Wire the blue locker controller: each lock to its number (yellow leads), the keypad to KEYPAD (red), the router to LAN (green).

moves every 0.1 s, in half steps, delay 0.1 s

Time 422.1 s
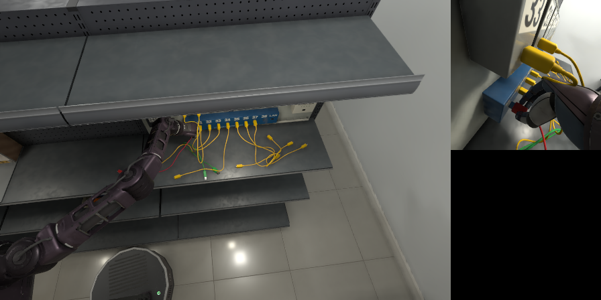C561 R459712397493593536599501516013t513525604i518551606m503551606r489544602l477546592e429659311

R493500504t502519494i499488496m500493497
R493500504t502521493i499487495m500492497
Rt502522492i499486495r500499500
Rl500499500
R495500503
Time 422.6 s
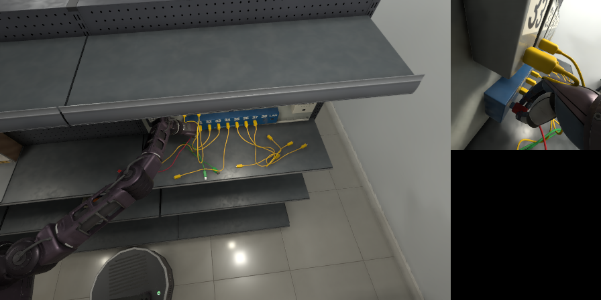C561 R459712398493593536599501515013t512526604i517551606m503551606r489544602l477545592e429659312

hold
hold
R493500504t504531486i499480492m501489495r501498500
R492500506t505534483i499478490m501487494
R493502508t505535482r501494497
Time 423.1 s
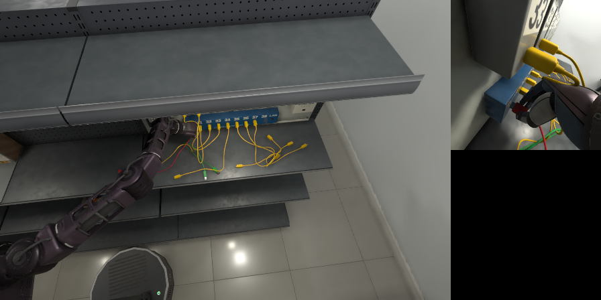C561 R459712398493593536599501516012t512526604i515551606m502550606r489543603l477544592e428659312

R493502508l500499500
R491502509i498478490m502487494
hold
hold
hold
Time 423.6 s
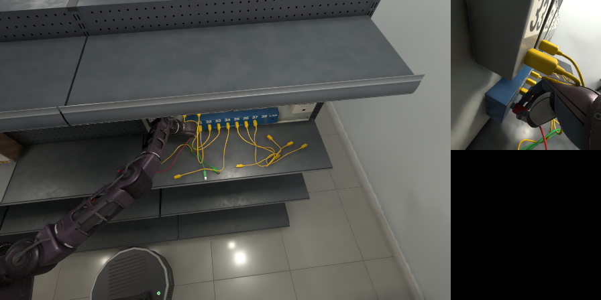C561 R459711398494593536599501515010t511527604i518548605m502551606r489543602l477543592e428659313

R491506509
R490508512
R489510513
R489512514
R489512514
R489512514
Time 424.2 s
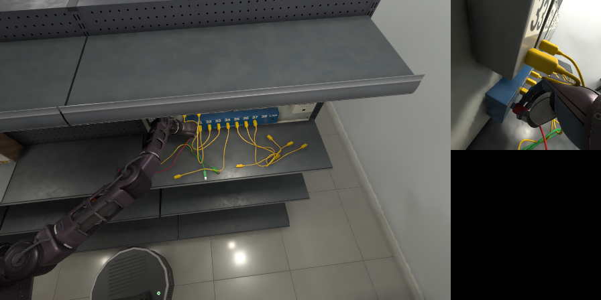C561 R459712398494593536599501515010t511527604i518548605m502551607r489543602l477543592e427659313

hold
hold
R489510513500498496500
R489510513499498489500
R489510513500498487500
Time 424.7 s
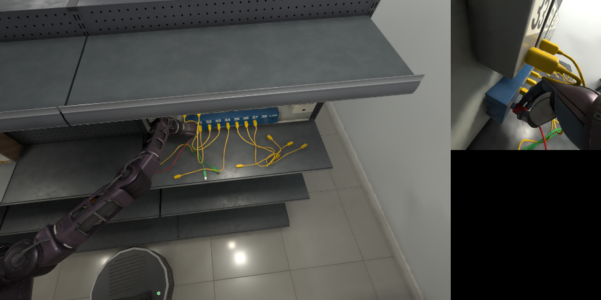C561 R459712398495593536599499515010t510527604i518548605m502551607r489542602l477543592e427659313

R489508513502498486500
R489508513502498490500
R490508512500498496500
hold
hold
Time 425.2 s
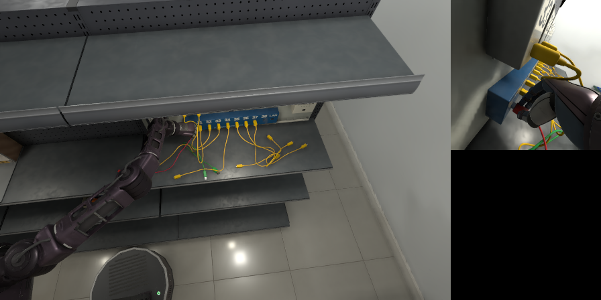C561 R458712398504593537598490514010t510528604i518549605m502551607r489541601l477543592e428659313

hold
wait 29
R492508515498498505500
R493508517498498510500
R493510517498498513500
R494510519499498512500
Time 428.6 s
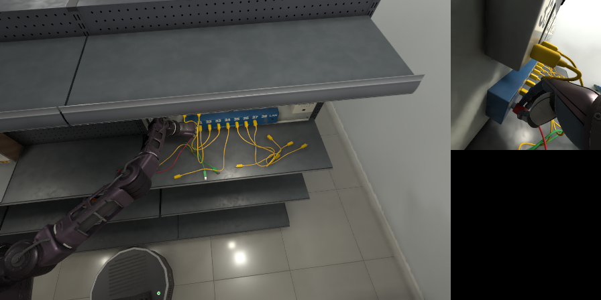C561 R459712398501593537599494515010t510528604i518548605m502551607r489542602l477543592e427660314

R491510518500498509500
hold
hold
R493506513t507532485i499481492r501497499l500499500
R496504505t506528488i499484493m502487494
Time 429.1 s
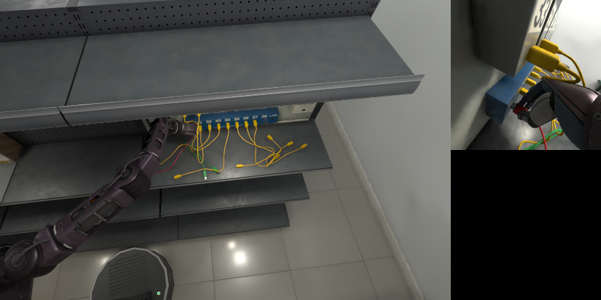C561 R459712398496593537599498514010t510528604i518548605m502552607r489542602l477543592e427660314

R498500496498498501500t506525490i499485494
R499500489t506523492i500486495m502488495r500498499
R498498483t505522492i499487495
R497496472t504521493i500488495m501489495
R482494453499500494500t503520493i499488495l500499500
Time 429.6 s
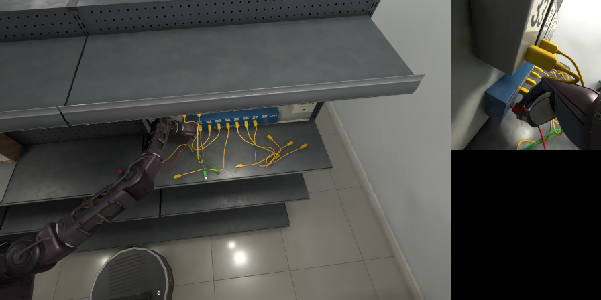C561 R459712397496593536599499515010t511527604i518548606m503552608r489541601l476542592e430659310

R464492435498500488500t502514496i500491497m501490496
R443492435497492486500t502515496
R430496444499482489500t503517495i500490497
R420504458499472494500t502515495i499493498m501491496
R414510468498464496500t502510496i499494498m500495498
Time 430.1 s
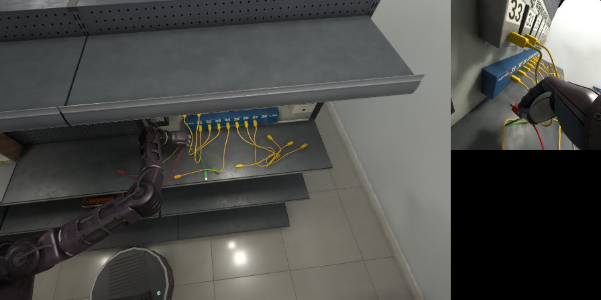C561 R450711384502594535597490521000t513535603i518542604m503545605r489540601l476541592e439660298

R409516477497460499500t502509496l500499500
R408520483500460500500
R408524487502462499500i500493497l501503500
R411526490503466496500
R412530492503468496500t502509497
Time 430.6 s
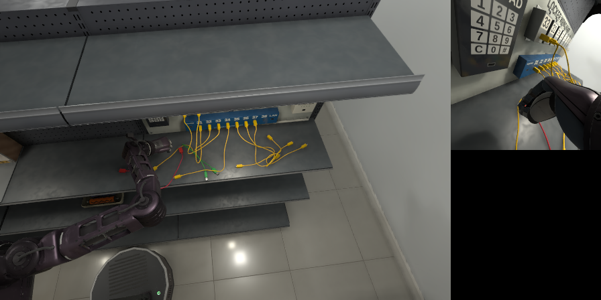C561 R428715378493594534586488550000t512537602i517543605m503542604r489540601l477541592e441662292

R416530494503468496500t501506498i499495498m500499500r500501501
R426528496503472496500t501499501i499499500m500501501r500502501
R439526496503478496500
R453520497503482496500t501500500
R466514500502486499500i500497499m500499500
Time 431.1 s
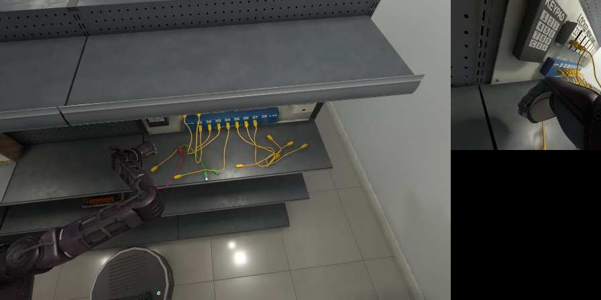C561 R407723377488593534569483571000t512534604i517543605m503542605r489542602l477544592e439663297

R481506499
hold
hold
hold
R504498500500502500500t501501500i499500500m500502500r500502500l499502500
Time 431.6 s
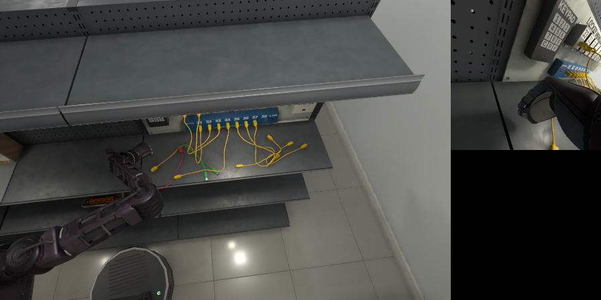C561 R404724377486593534565483574000t512534604i518542605m503542605r489542602l477544592e438664298

R512496501498506501500t500494501i500507501m500509501r500509501l500505500
R521492501496512502500t500488501i501516502m500514501r500512500l499513500
R530490500495516503500t500487501i500515500m500514500r500514500l500513500
R541488501493522504500i500510499l500510500
R548486502493524504500m500505500r500506500l501506500
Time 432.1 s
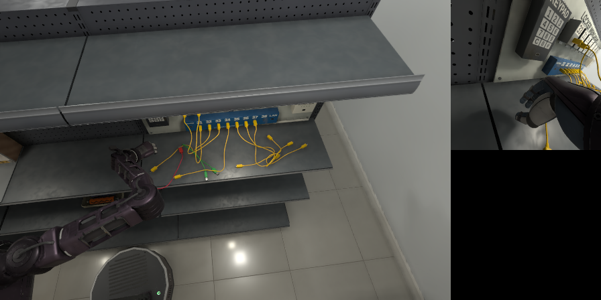C561 R409723377487594533572486568021t512523605i518556606m503556605r489555602l476556592e439663297

R554488504491526505500
R554490504493526504500
R554492504493526504500
R554494504493524504500
R554498504496522505500
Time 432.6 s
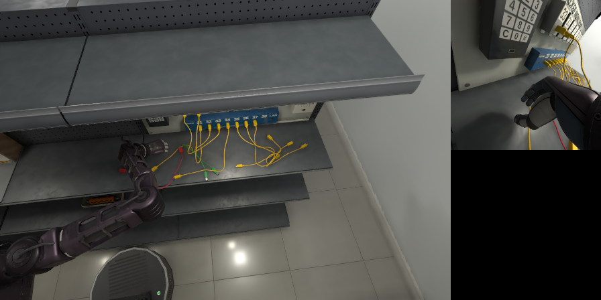C561 R425720378491596528587494549026t512520605i518558605m503559605r489559602l477560592e440663296

R555502501497520504500
R555504501497520504500
R553504502497518504500
R546506501497516504500
R539506502497514504500
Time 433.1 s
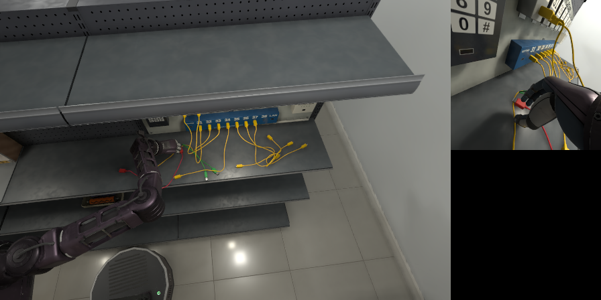C561 R437721379491596527593498536026t512520605i518558605m503559605r489559602l477561592e440663296

R530504500498512501500
R521502501498508501500
R511502499
R504500498500502500500
hold
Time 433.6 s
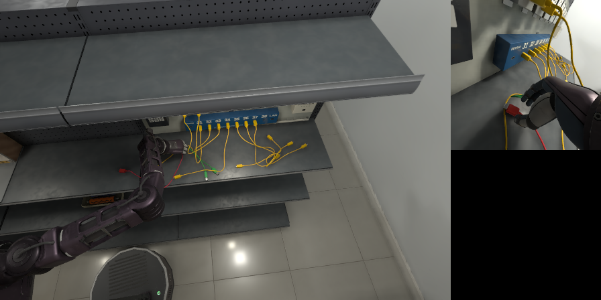C561 R444723379491596526596501529026t512520605i518558605m503559605r489559602l477561592e439663296

hold
R499508503500498500500
R503520505499496503500
R505528509499496503500
R505528509499496503500
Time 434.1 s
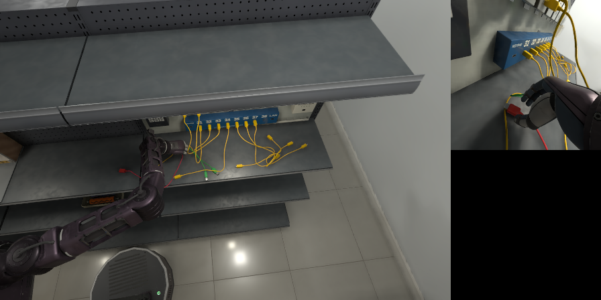C561 R445726380490596526595502530026t512520605i518558605m503559605r489559602l477561592e439663298

R502526508499496503500
R503522505
R500518504
R497514504
R496510502e497494511
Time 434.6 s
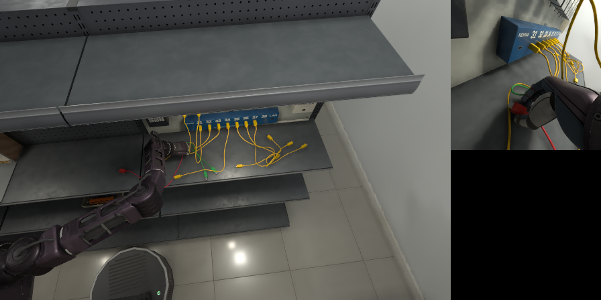C561 R445731382488596525595503532026t512520605i518558605m503559605r489559602l477561592e437665300

Re497494506
hold
hold
Rr500501501
Rt500507499i500496500m500495500r500496501l500496500
hold
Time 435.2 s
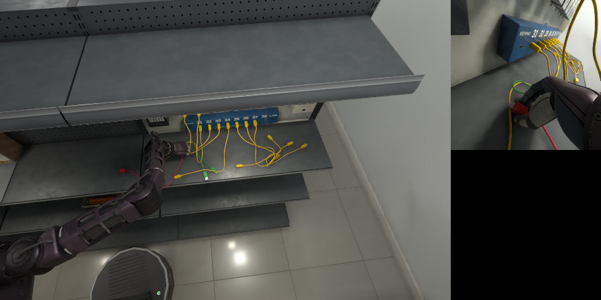C561 R445732382489596525595503532026t512520605i518558605m503558605r490558601l477561592e437664301

Rt500506500i500496500m500495500l500496499
R496506500t500504500i500496500m500495500r500495500l500494499
Rt500498500i500496500m500499500r500495500
Rt500501500i500499500m500499500r500493500l500495500
Rt501509498i500497499m500497499r500494500l500496500
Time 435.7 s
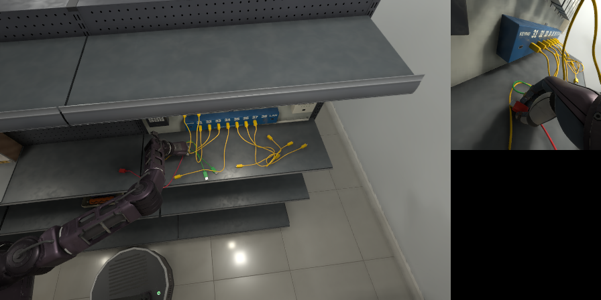C561 R445732382489596525595502532016t512525605i518553605m503553605r490553602l477553591e437664301

Rt502516496i500494498m500496499
Rt502520493i499491497m500494498
hold
hold
Rm501494498
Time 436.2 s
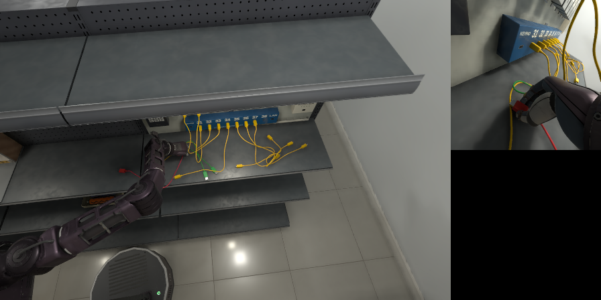C561 R445732382489596525595503532013t513528604i517553605m503553605r490547602l477549591e437664301

hold
hold
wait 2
R495498498t502519493i500489497m500493498
R493488499501498502500t502520492
R492476497i500488496
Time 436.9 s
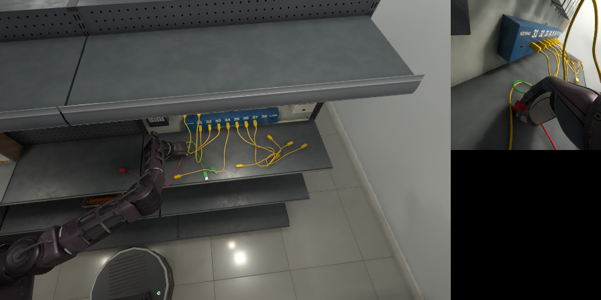C561 R445731382489596525595503532013t513528604i517554605m503553606r490547602l477549591e437664301

R491462496t501514495i500491497m500494498r500499500l500499500
R495452496499502498500
R503444496500506496500
R516446501503516494500
R529452503506522490500
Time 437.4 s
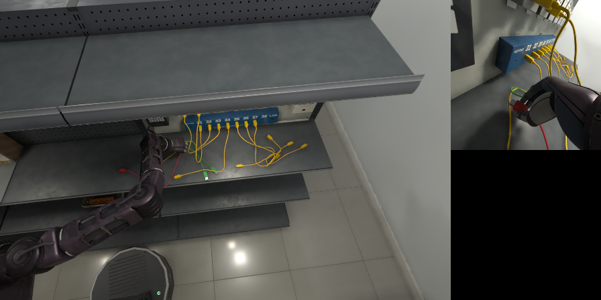C561 R446720382491596527596501528013t513528604i518554605m503553606r490547602l477548591e438662298

R539462507507522492500
R546470510505520497500
R546480510505516504500
R540490508504510507500
R530494505503506505500
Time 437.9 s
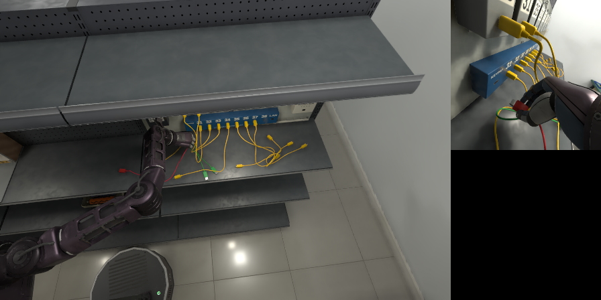C561 R456713385497595531599499513013t513528604i518554605m503553606r490547602l477548591e438661300

R522496502502504504500
R512498501
hold
hold
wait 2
R496498513500496500500
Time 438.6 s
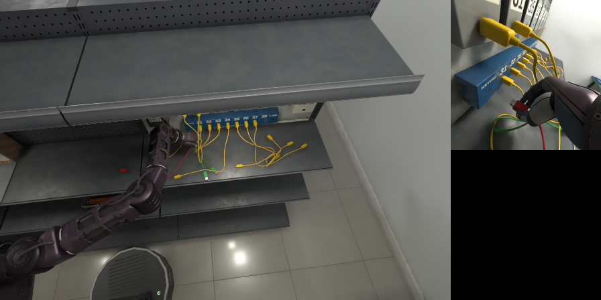C561 R460713385495595532599501511013t513528604i518554605m503553606r490547602l477548591e437661301

R495496530500492500500
R493496538500490500500
R493498535502492499500
R493498531
R495498525
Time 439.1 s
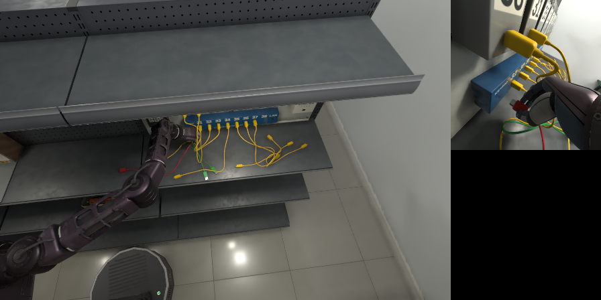C561 R459713392493595532599501517013t513528604i518554605m503553606r490547602l477548591e433661306

R496496518500498500500
R497498511
R497498506
R497498504
R497498504
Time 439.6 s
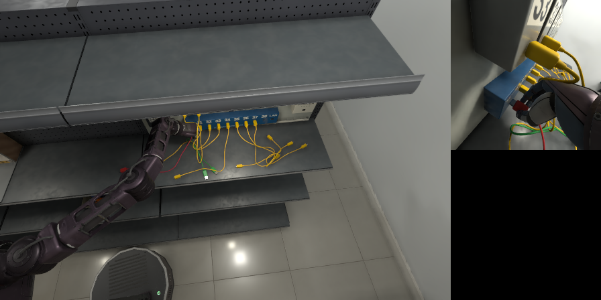C561 R459713397493595532598501518013t513528604i518554605m503553606r490547602l477548591e429661311

R496498502
R495498503
R496498505t501517494i500490497
R496500505t501515495
R494500505t502518494i500489497m501493498
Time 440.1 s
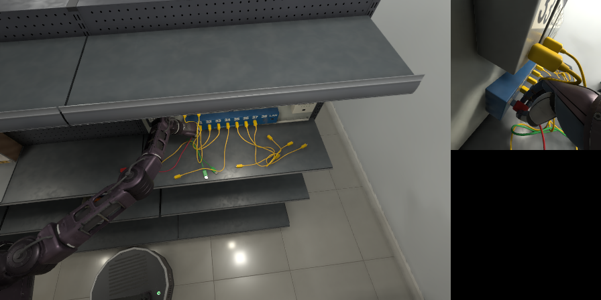C561 R459713398493595532598501518013t513528604i518554605m503553606r490547602l477548591e428661312

Rt502520492i499488496m501492497
hold
Rt502521492
hold
hold
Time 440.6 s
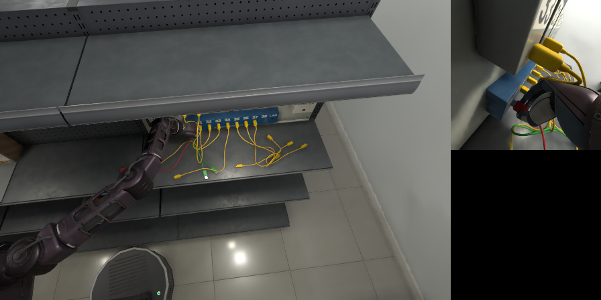C561 R459713398493595532598501518013t512528604i517554605m503553606r490547602l477548591e428661312

R494502505t504527488i500484494m501490496
R493504508t504528487i500483494
R491504509
R491504509
hold
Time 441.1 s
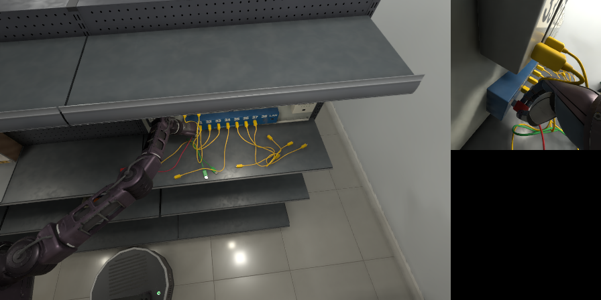C561 R458713398493594532598501518012t512529604i517554605m503553606r490547602l477548591e427662313

R491504509
hold
hold
R490504512t505535481i500479492m501487495r500499500l500499500
R489506514t506536479i500478491m501487494
